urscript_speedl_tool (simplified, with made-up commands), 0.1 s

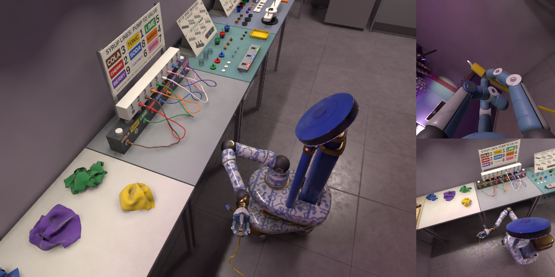R 139 1419 659, -13 -23 -96, -4 97 -22, 17, tips 0 28 100, 10 4 147, -9 4 147. Base. Camera 2169, -1 74 67, 100 1 0

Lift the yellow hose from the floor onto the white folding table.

speedl(in_tool([0.006, -0.277, 0.071, 0.05, 0.07, -0.01]), a=5)
rq_move(252)
set_thumb([0.000, 0.000, 0.000])
set_index([0.000, 0.000, 0.000])
set_middle([0.000, 0.000, 0.000])
set_base([0.000, 0.000, 0.00])
